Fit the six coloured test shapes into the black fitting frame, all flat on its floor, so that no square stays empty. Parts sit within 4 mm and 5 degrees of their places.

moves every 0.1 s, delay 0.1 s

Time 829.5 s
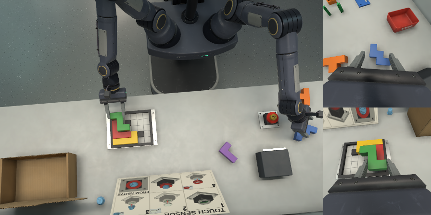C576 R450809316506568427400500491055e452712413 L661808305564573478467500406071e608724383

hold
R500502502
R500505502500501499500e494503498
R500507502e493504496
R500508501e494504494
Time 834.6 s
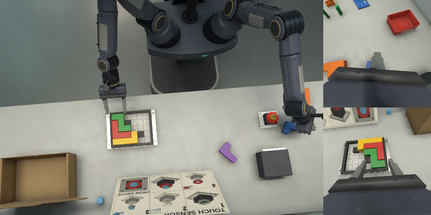C576 R449807321506567426400501492066e453710418 L663807304562575477465500406001e610724384

L470492517503504508540
L470495517503504508540
L475500514503504507540
L484506509502503505500
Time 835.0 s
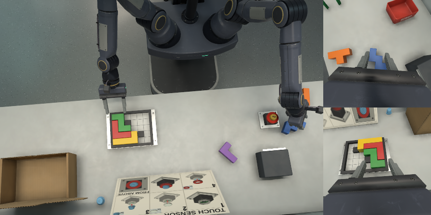C576 R449807321506567426400501492066e453710418 L652805310554581477460500408052e610719391

L493509505501501503500
L497507503501500502500
hold
hold
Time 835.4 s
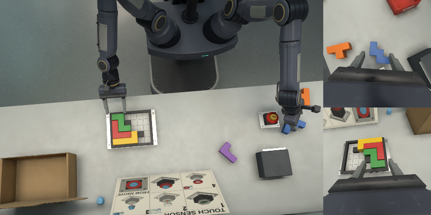C576 R449807321506567426400501492066e453710418 L649808312550584477459500409070e611719392

hold
hold
hold
L501499501
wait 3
L503507500
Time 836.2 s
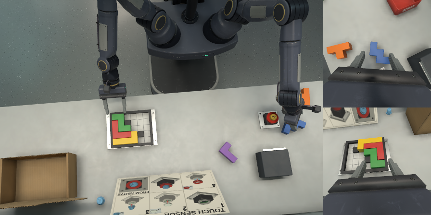C576 R449807321506567426400501492066e453710418 L649807312550584478459500409070e611719392

L505515499500501500500
L507519498
L507519499
L506517498
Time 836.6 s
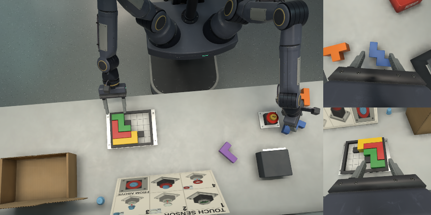C576 R449807321506567426400501492066e453710418 L652814311549584477458500409070e612721390

L505515499
L504511499
L502508500
L501504500
